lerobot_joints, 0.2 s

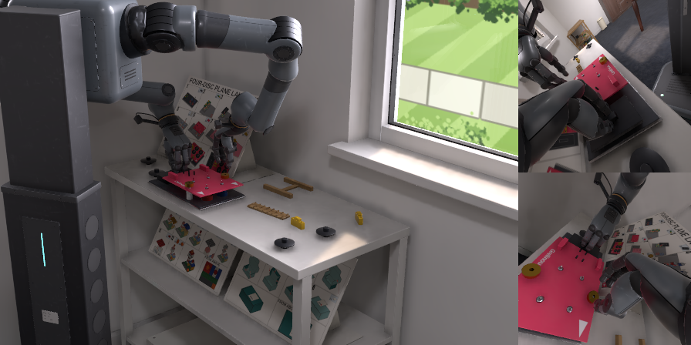R joints 50 79 -100 102 -44 5 112, 451 -225 103, 0 1 -100, 67 75 1, 34, tips 16 21 123, 26 72 125, 6 72 124, -13 40 67. L joints 44 16 -60 66 84 -68 -80, 481 -47 47, 0 0 -100, 52 86 0, 9, tips 17 -33 123, 24 -57 125, 6 -58 125, -14 -43 56. Torso joints 772. Base. Camera -1542 -1036 849, 89 31 -34, 33 -94 0
{"right_j1.pos": 50.1, "right_j2.pos": 79.1, "right_j3.pos": -99.8, "right_j4.pos": 101.7, "right_j5.pos": -44.0, "right_j6.pos": 4.8, "right_j7.pos": 112.0, "right_grip.pos": 36, "right_thumb_x.pos": 16.3, "right_thumb_y.pos": 21.3, "right_thumb_z.pos": 123.4, "right_index_x.pos": 25.8, "right_index_y.pos": 72.1, "right_index_z.pos": 124.6, "right_middle_x.pos": 5.6, "right_middle_y.pos": 71.8, "right_middle_z.pos": 124.4, "right_ring_x.pos": -13.1, "right_ring_y.pos": 40.2, "right_ring_z.pos": 66.5, "left_j1.pos": 44.4, "left_j2.pos": 15.5, "left_j3.pos": -59.6, "left_j4.pos": 65.5, "left_j5.pos": 84.3, "left_j6.pos": -68.4, "left_j7.pos": -80.1, "left_grip.pos": 9, "left_thumb_x.pos": 16.7, "left_thumb_y.pos": -32.6, "left_thumb_z.pos": 123.3, "left_index_x.pos": 24.4, "left_index_y.pos": -57.4, "left_index_z.pos": 124.8, "left_middle_x.pos": 5.6, "left_middle_y.pos": -57.8, "left_middle_z.pos": 125.0, "left_ring_x.pos": -13.6, "left_ring_y.pos": -43.0, "left_ring_z.pos": 56.3, "t1.pos": 771.8, "forward.pos": 0.0, "left.pos": 0.0, "turn_left.pos": 0.0}

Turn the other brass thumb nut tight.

{"right_j1.pos": 50.1, "right_j2.pos": 79.0, "right_j3.pos": -99.8, "right_j4.pos": 101.6, "right_j5.pos": -43.6, "right_j6.pos": 4.7, "right_j7.pos": 111.5, "right_grip.pos": 36, "right_thumb_x.pos": 15.6, "right_thumb_y.pos": 21.5, "right_thumb_z.pos": 123.4, "right_index_x.pos": 25.6, "right_index_y.pos": 72.8, "right_index_z.pos": 125.0, "right_middle_x.pos": 5.6, "right_middle_y.pos": 72.4, "right_middle_z.pos": 125.0, "right_ring_x.pos": -13.3, "right_ring_y.pos": 40.2, "right_ring_z.pos": 65.9, "left_j1.pos": 44.4, "left_j2.pos": 15.2, "left_j3.pos": -59.7, "left_j4.pos": 64.6, "left_j5.pos": 84.3, "left_j6.pos": -68.3, "left_j7.pos": -80.7, "left_grip.pos": 0, "left_thumb_x.pos": 19.4, "left_thumb_y.pos": -50.7, "left_thumb_z.pos": 117.3, "left_index_x.pos": 23.5, "left_index_y.pos": -46.7, "left_index_z.pos": 120.8, "left_middle_x.pos": 5.6, "left_middle_y.pos": -50.0, "left_middle_z.pos": 121.9, "left_ring_x.pos": -13.5, "left_ring_y.pos": -43.0, "left_ring_z.pos": 56.4, "t1.pos": 771.4, "forward.pos": 0.0, "left.pos": 0.0, "turn_left.pos": 0.0}
